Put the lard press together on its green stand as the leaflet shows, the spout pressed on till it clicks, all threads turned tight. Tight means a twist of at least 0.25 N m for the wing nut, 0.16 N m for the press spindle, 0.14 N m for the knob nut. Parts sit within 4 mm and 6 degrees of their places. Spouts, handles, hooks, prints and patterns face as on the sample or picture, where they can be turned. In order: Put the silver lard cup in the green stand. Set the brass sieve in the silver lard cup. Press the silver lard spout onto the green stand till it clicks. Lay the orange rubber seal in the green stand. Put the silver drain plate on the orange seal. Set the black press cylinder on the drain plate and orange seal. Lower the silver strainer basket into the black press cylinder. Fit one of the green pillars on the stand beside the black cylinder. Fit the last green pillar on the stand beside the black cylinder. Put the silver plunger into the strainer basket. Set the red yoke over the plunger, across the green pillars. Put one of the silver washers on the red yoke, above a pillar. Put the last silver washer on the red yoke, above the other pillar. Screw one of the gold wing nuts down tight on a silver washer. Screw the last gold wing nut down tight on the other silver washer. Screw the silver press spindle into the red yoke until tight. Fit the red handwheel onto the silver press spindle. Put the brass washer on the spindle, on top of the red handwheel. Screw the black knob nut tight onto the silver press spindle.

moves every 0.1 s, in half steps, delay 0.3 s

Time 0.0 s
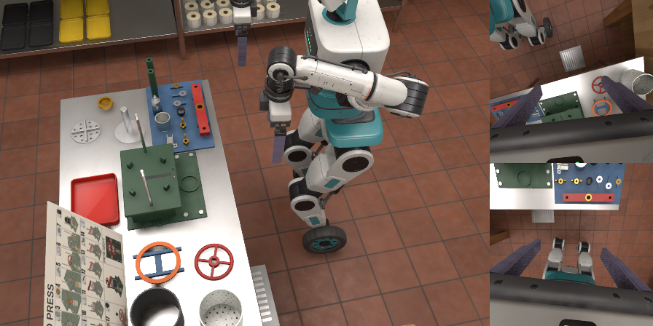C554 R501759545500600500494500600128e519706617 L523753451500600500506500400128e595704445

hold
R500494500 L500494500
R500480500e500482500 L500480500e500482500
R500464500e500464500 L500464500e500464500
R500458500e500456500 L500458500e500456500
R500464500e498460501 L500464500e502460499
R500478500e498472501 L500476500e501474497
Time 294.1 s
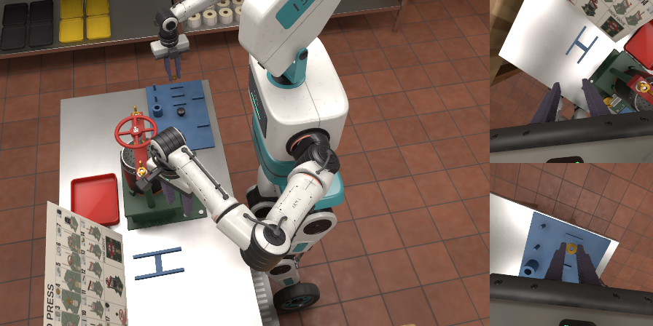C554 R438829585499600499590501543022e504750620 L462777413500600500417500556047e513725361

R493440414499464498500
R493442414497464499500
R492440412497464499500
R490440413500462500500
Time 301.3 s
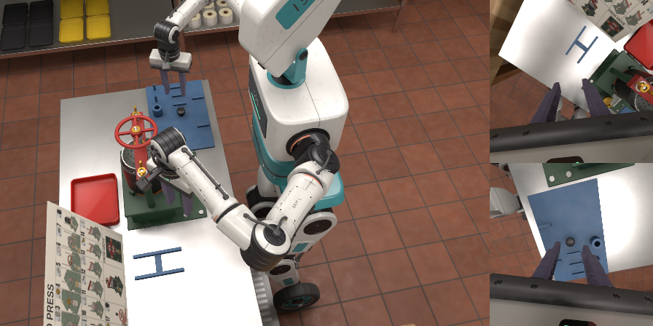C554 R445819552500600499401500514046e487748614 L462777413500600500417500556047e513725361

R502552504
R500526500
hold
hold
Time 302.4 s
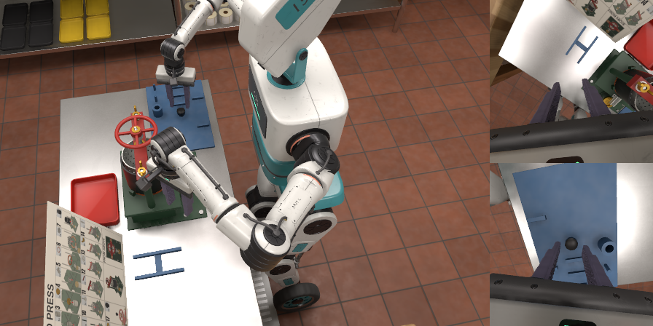C554 R446837555500600500401500511046e488751614 L462777413500600500417500556047e513725361

R500534500
R500524500
hold
hold
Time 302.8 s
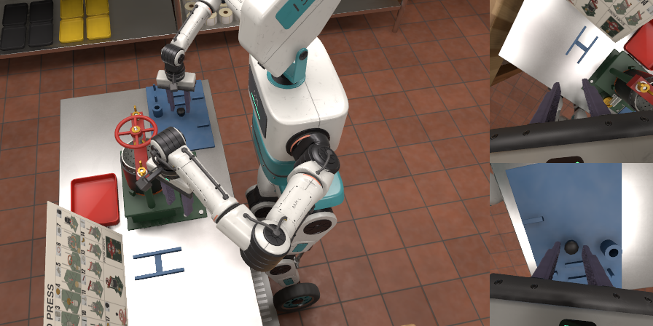C554 R446845555501600500401501512046e485752613 L462777413500600500417500556047e513725361

R500500500
R500500500500500500476
R500500500
hold
hold
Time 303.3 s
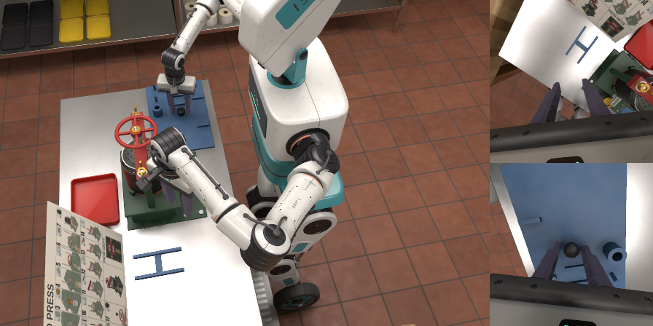C554 R446847555501600500401501512046e485752612 L462777413500600500417500556047e513725361

hold
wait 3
R500482500
R499458498
R498430495500496500500
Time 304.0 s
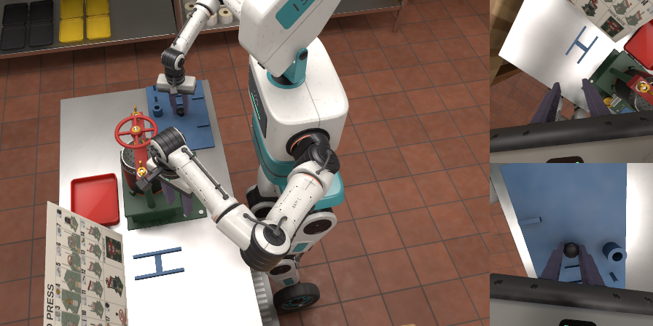C554 R446847555501600500401501512030e485752612 L462777413500600500417500556047e513725361

R497410488500494500500
R497402477500490500500
R494404466500486500500
R489408455502482499500
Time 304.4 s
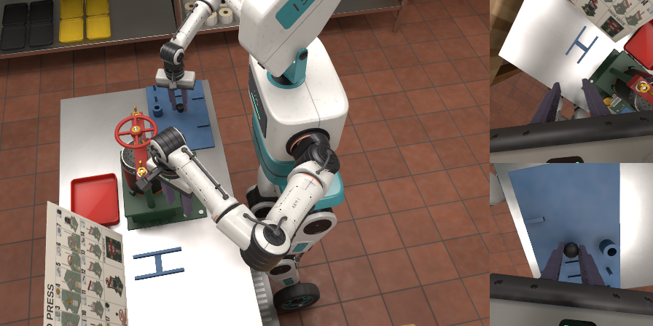C554 R445838554500600500401500511030e487751613 L462777413500600500417500556047e513725361

R488412447501476497500e448470466
R485418437499472498500e442466458
R485424430500470500500e442462453
R483428427500468500500
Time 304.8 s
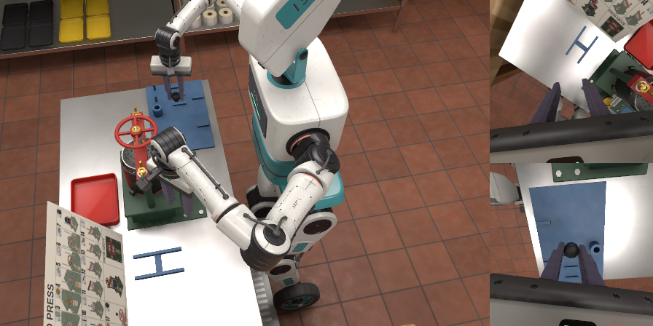C554 R443814546500600501400500498030e480745609 L462777413500600500417500556047e513725361

R482430423500468500500
R482432423500468500500
R482432423498466501500
R483432422498466501500
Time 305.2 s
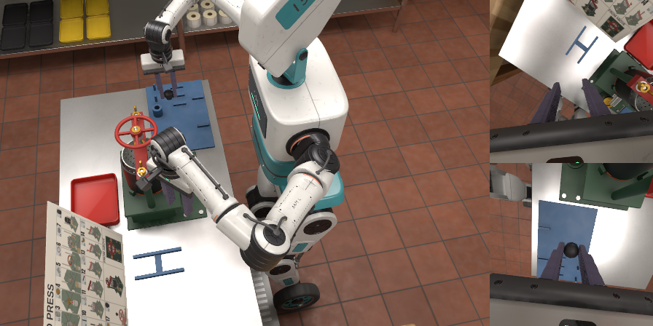C554 R440797530500600501403501475030e467737597 L462777413500600500417500556047e513725362

R483432422500468500500
R482432423500468500500e470458421
R482432423498468501500e478456420
R482432423498466501500e486452419
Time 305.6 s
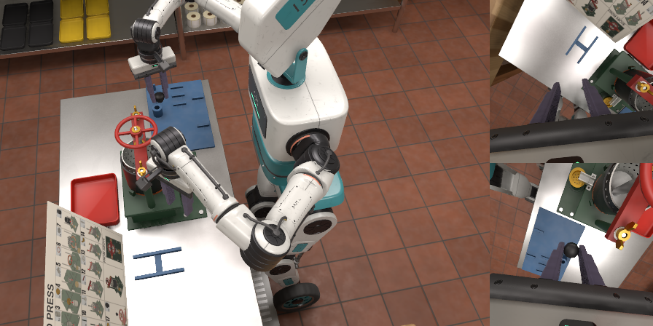C554 R436782513500600501413501451030e457729581 L462777413500600500417500556047e513725362

R483432422500466500500e498442416
R482432423501468502500e509436415
R482432423499468503500e512448412
R482436423498468501500e515458410
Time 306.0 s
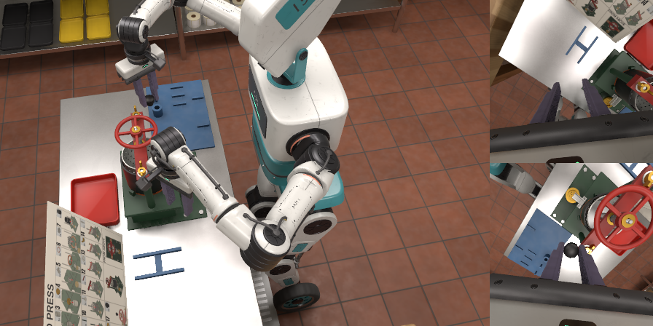C554 R432767496501600501428502431030e454718562 L462777413500600500417500556047e513725362

R483450427498468501500e518466411
R485488441499474503500e509488435
R489526459499482503500e496510465
R493544479e490518491
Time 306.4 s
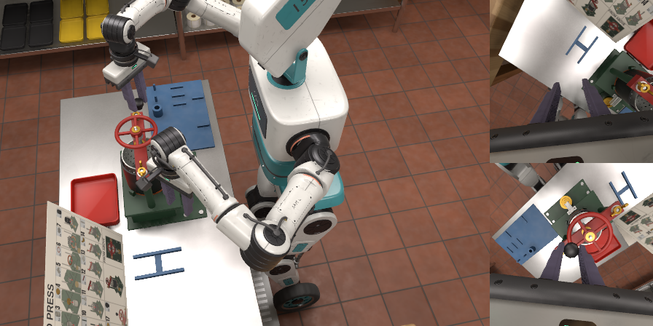C554 R428753479501600501447502415030e457708542 L462777413500600500417500556047e513725362

R497542493
R500526500500500500500
R501508502500498500500
R500500500
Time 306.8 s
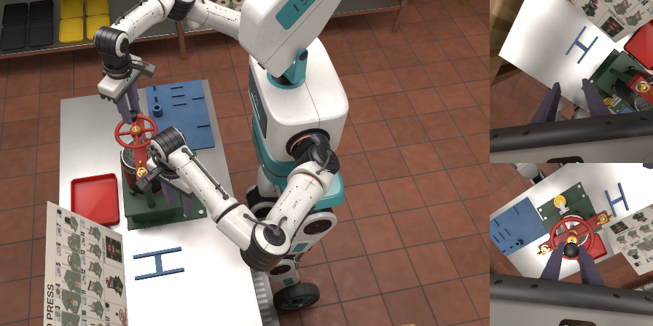C554 R426758472500600501457501410030e455711538 L461777413500600500417500556047e513725362

hold
hold
hold
R502510499
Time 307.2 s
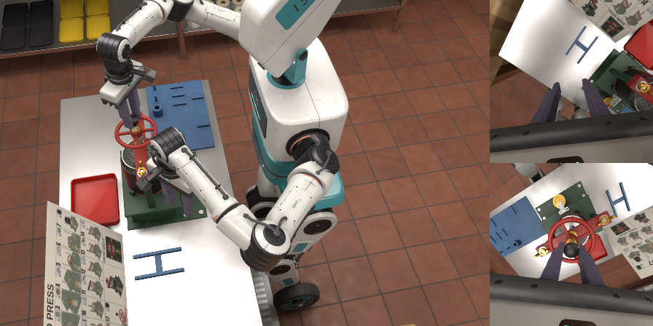C554 R426760472500600501458501409030e455711538 L462777413500600500417500556047e513725361

R502520499
R500520500
R501516502499500498500
hold
R500504500
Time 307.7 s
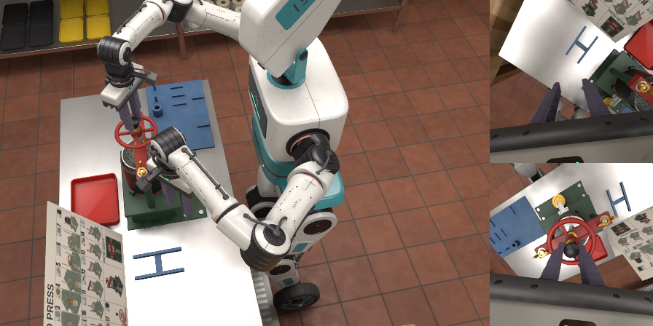C554 R427763471500600501458501409030e454713539 L462777413500600500417500556047e513725361

hold
hold
R498504501500526500500
R498504501500556500500e504490500
R498504501500580500500
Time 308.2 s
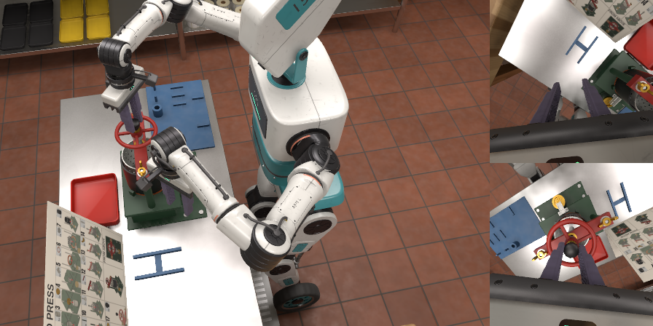C554 R427764472500600501458501409030e454713539 L462777413500600500417500556047e513725361

R497504499500596500500
R497504499500604500500e510484498
R497504499500608500500
R497504499500608500500e511482500
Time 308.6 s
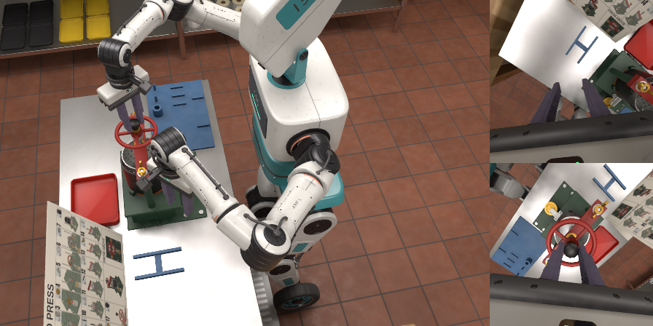C554 R427764471500600500417501445030e455711539 L462777413500600500417500556047e513725361

R497504499500606500500
R497504499500606500500
R497504499500608500500e513480499
R497502499500608500500
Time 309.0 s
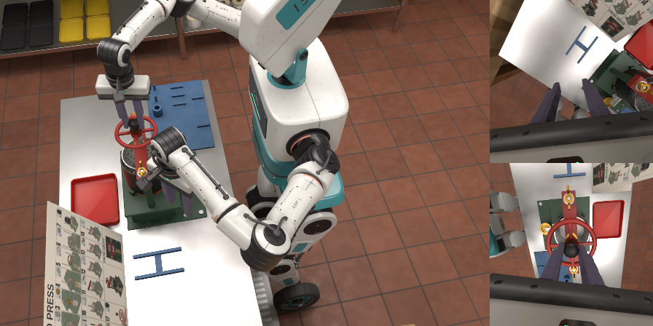C554 R427764471501600500402501521030e457707539 L462776413500600500417500556047e513725362

R497502499500606500500
R497502499500606500500e515480495
R497502499500606500500
R497502499500606500500e519478494
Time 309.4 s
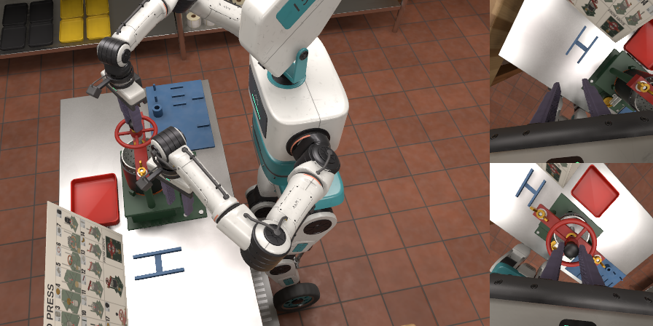C554 R427764471501600500447501585030e460704539 L462777413500600500417500556047e513725361

R498502501500608500500
R498502501500608500500e508492499
R498502501500606500500e498502501
R498502501500606500500
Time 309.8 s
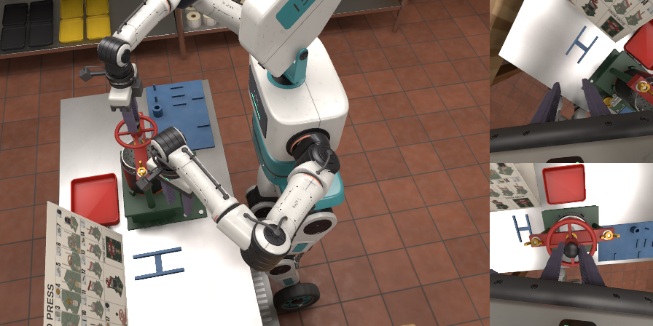C554 R427764472500600499525501597030e464699537 L462777413500600500417500556047e513725361

R498502501500606500500e500498500
R498502501500606500500
R498502501500602500500
R498502501500586500500
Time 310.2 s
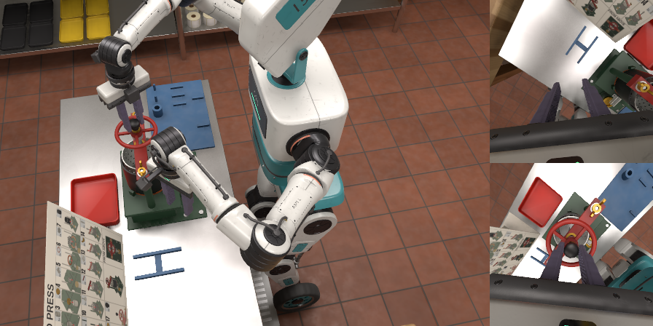C554 R427764472500600499587501549030e464698537 L462776413500600500417500556047e513725361

R498502501500566500512
R498502501500540500500
R498502501500516500500
hold
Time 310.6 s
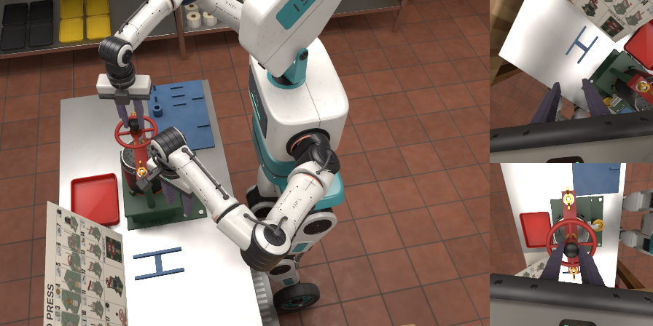C554 R427764472499600500599500487030e466696536 L462777413500600500417500556047e513725361

R500500500500500500500
hold
hold
hold
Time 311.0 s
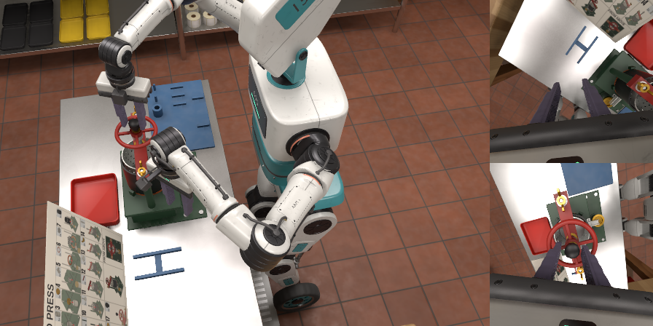C554 R426764472499600500598501480042e466696536 L461777413500600500417500556047e513725361

hold
R499500498500474500500
R499500498500446500500
R498500501500422500500e488514507
R499500503500404500500
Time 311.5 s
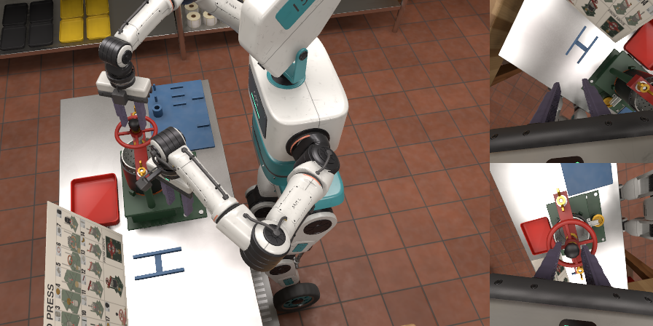C554 R427764472499600500599501487042e466697536 L462777413500600500417500556047e513725361

R500500500500396500500
R502500499500394500500e483518505
R500500500500394500500
R502500499500394500500e486518502
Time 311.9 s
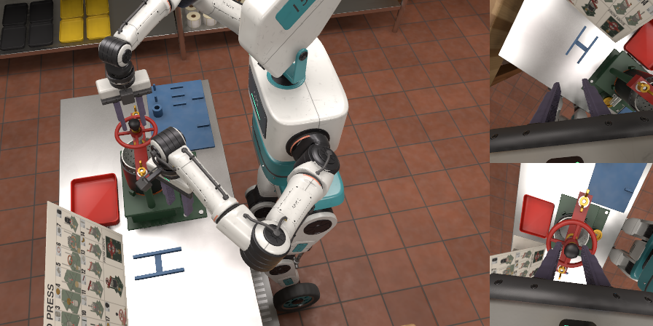C554 R426764472499600499585501552042e462701538 L462777413500600500417500556047e513725361

R500502500502394499500
R500500500500394500500e487516501
R500500500500396500500
R500500500500396500500
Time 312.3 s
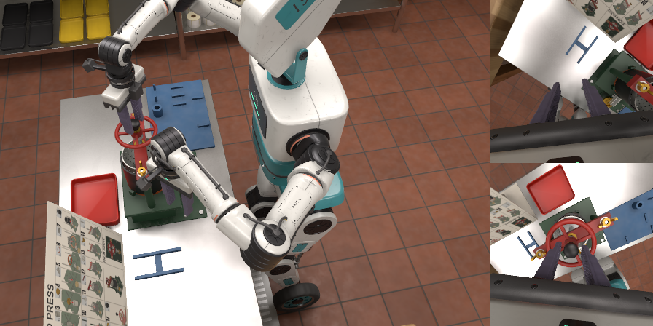C554 R427764472500600499521500598042e459705539 L462777413500600500417500556047e513725361

R500500500500394500500e489518500
R500500500500394500500
R500500500501394502500e493512499
R500500500500394500500
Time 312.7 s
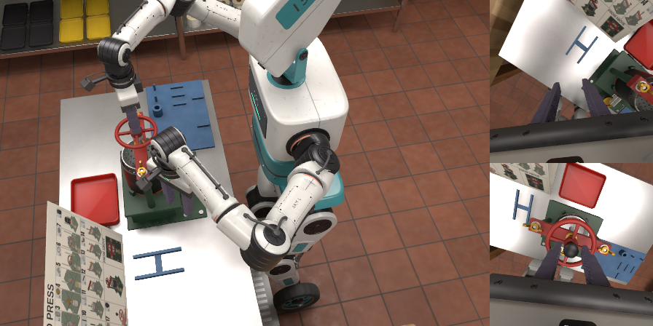C554 R426764472501600499445501584042e456709540 L462777413500600500417500556047e513725361

R500500500500394500500
R500500500500394500500e493514499
R500500500501394502500
R500500500501396502500
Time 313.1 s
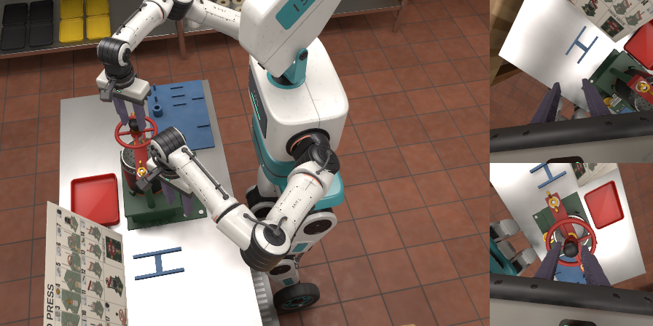C554 R426764472501600500402501519042e454713540 L462777413500600500417500556047e513725361

R500502500500396500500e493512499
R500500500500394500500
R500500500500394500500
R500500500500394500500e496510500
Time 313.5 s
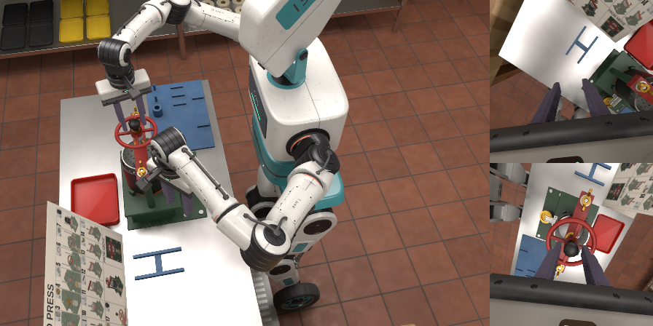C554 R427764472500600500413500452042e453715540 L462777413500600500417500556047e513725361

R500500500500394500500
R500500500500394500500e497506499
R500500500500394500500e503494501
R500498500500398500500
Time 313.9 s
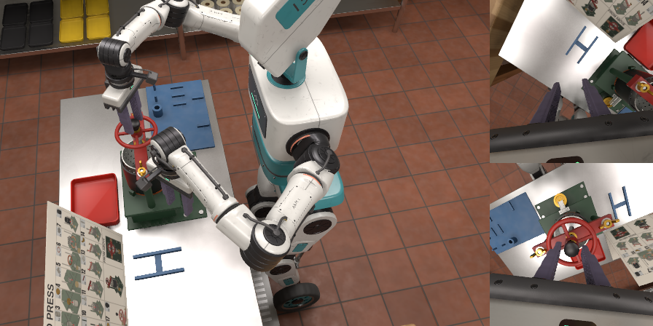C554 R426764472500600500484500401042e451718539 L462777413500600500417500556047e513725361

R500500500500414500500e500502500
R500502500500434500479
R500498500500462500500
R500500500500484500500
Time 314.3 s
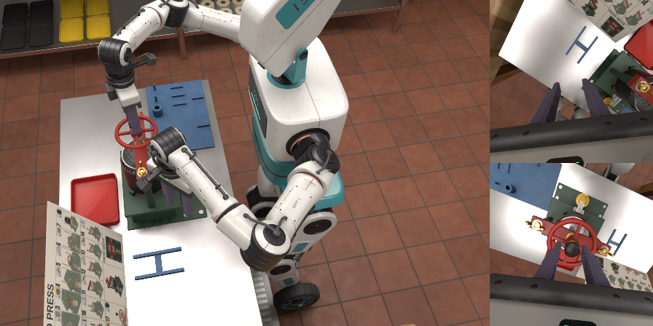C554 R427764472500600500555500416042e451718539 L462777413500600500417500556047e513725361

hold
hold
hold
hold
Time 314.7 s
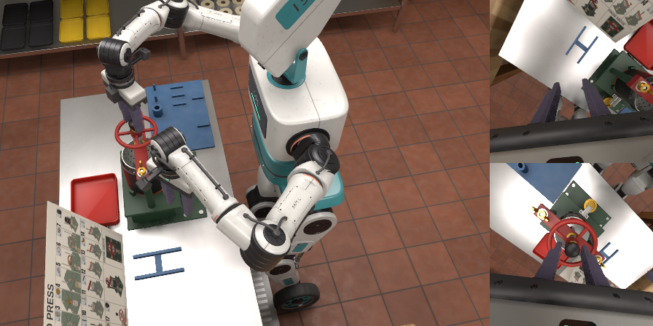C554 R427764472500600500569500428031e451719539 L462777413500600500417500556047e513725361

hold
R498500501500526500500
R498500501500554500500
R498500501500580500500e505488502
R498500501500598500500
